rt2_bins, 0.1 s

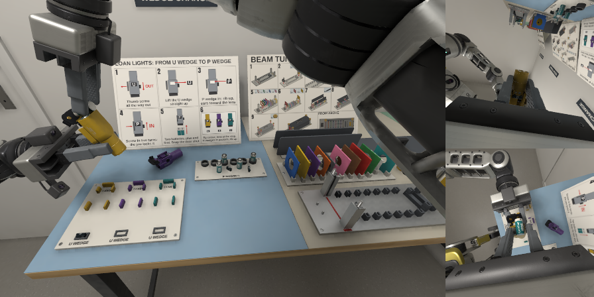R 448 183 273, 4 34 -94, 100 -6 2, 28. L 441 175 193, -1 -99 12, 100 -1 0, 28. Base. Camera 127 -9 397, 80 -9 -59, -11 -99 0

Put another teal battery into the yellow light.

0 128 128 128 128 128 128 255 128 128 128 128 128 128 255 128 128 128
